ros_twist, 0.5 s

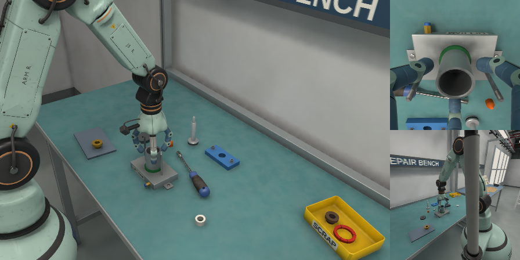R 362 -3 945, -1 0 -100, 54 84 0, 62, tips 0 -39 146, 34 19 146, -34 20 146. Base. Camera -123 -710 1591, 57 61 -55, 74 -67 3

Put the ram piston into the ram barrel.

twist: {linear: {x: 0.008, y: 0.000, z: 0.123}, angular: {x: 0.00, y: 0.00, z: 0.00}}
gripper: {position: 0.062}
thumb: {thumb_x: 0.000, thumb_y: 0.000, thumb_z: 0.000}
index: {index_x: 0.000, index_y: 0.000, index_z: 0.000}
middle: {middle_x: 0.000, middle_y: 0.000, middle_z: 0.000}
cmd_vel: {linear: {x: 0.000, y: 0.000}, angular: {z: 0.000}}
